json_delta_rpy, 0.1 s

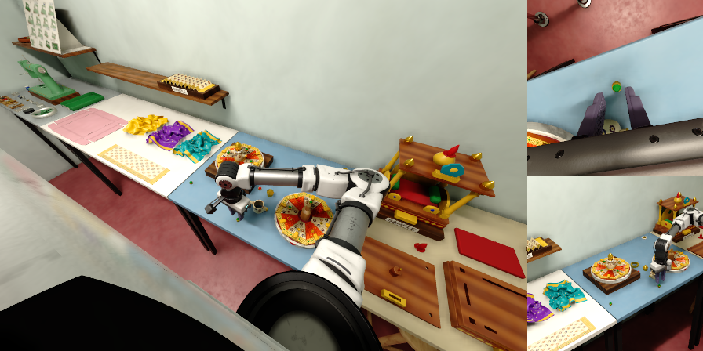R 492 285 851, 0 0 -100, 11 99 0, 29. Base. Camera 240 37 1452, 59 31 -74, 47 -88 0

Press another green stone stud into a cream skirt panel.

{"arm": {"position": {"x": 1.2, "y": 0.7, "z": -6.0}, "rotation": {"roll": 0.0, "pitch": 0.0, "yaw": 0.5}}}
